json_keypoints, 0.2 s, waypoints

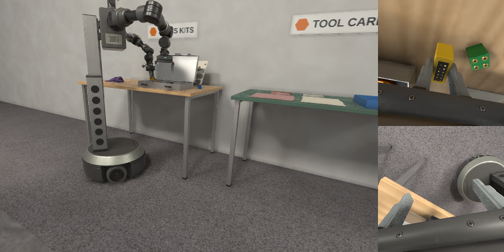R 379 -401 951, 0 0 -100, -100 0 0, 110. L 436 347 873, 13 -15 -98, 75 66 0, 27. Base. Camera -16 -1916 1007, 36 89 -28, 93 -36 4
{"right": {"points": [379.1, -401.5, 1071.1, 444.0, -401.4, 951.0, 314.0, -401.3, 951.2]}, "left": {"points": [420.7, 365.6, 990.6, 454.1, 362.9, 873.0, 418.7, 332.0, 873.1]}, "base": [0.0, 0.0, 0.000]}

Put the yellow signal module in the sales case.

{"right": {"points": [378.1, -401.8, 1071.3, 443.1, -401.7, 951.3, 313.1, -401.6, 951.3]}, "left": {"points": [410.9, 372.8, 1034.8, 431.7, 376.9, 915.2, 402.4, 353.1, 915.2]}}
